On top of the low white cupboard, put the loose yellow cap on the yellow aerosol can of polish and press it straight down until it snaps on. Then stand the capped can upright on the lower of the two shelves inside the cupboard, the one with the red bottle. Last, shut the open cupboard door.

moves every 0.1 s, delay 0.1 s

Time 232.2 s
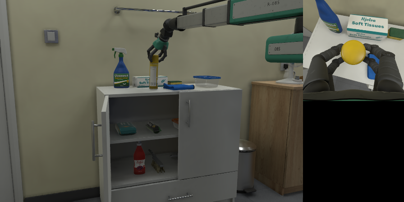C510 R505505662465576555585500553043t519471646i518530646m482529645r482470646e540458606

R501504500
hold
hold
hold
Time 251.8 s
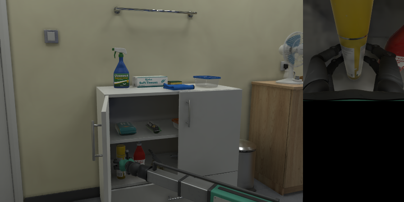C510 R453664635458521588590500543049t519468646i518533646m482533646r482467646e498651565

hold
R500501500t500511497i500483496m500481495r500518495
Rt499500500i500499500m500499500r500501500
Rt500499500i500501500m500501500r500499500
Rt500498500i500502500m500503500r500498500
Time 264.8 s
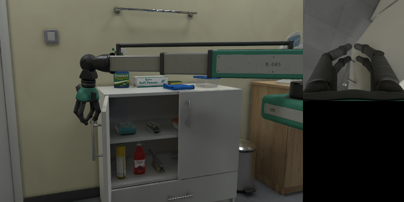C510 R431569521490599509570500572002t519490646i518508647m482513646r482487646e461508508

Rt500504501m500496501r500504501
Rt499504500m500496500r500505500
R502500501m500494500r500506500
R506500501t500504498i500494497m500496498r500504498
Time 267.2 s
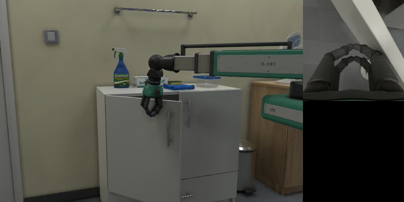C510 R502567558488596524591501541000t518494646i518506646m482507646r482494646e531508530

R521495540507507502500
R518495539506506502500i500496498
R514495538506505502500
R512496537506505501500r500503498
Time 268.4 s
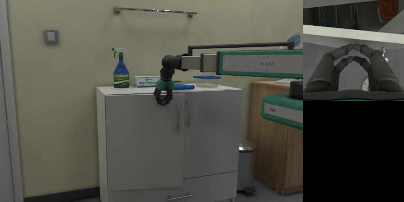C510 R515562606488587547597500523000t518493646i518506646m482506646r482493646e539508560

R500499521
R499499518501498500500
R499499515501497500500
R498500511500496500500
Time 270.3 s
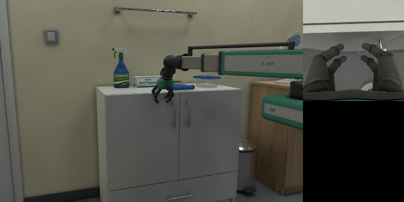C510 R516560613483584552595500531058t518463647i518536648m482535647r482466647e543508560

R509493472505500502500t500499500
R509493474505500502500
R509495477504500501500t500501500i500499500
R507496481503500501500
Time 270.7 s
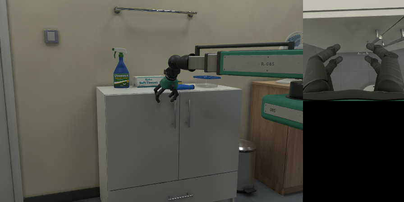C510 R520557600481579559595500531063t518460646i518540647m482538647r482461646e549508546

R506496487503500501500t500501500
R505498490t500501500i500499500
R503498495501500500500
hold
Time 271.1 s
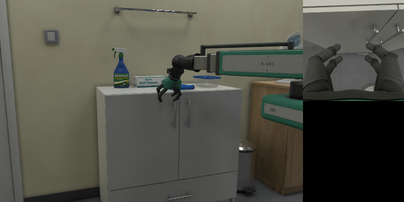C510 R522555596480577561595500531062t518461646i518539647m482538647r482461646e552508540

hold
R499500500
hold
hold
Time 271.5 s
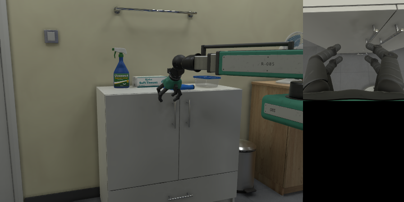C510 R522555596480576561595500531061t518461646i518539647m482538647r482461646e551508540

hold
hold
hold
hold
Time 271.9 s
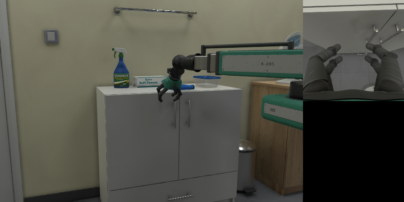C510 R522555596480576561595500531061t518461646i518539647m482538647r482461646e551508540

hold
hold
hold
hold
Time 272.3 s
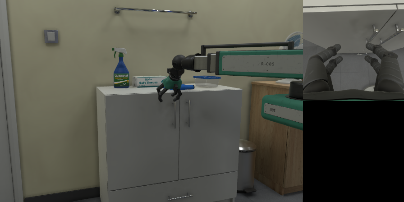C510 R522555596480576561595500531061t518461646i518539647m482538647r482461646e552508540

done
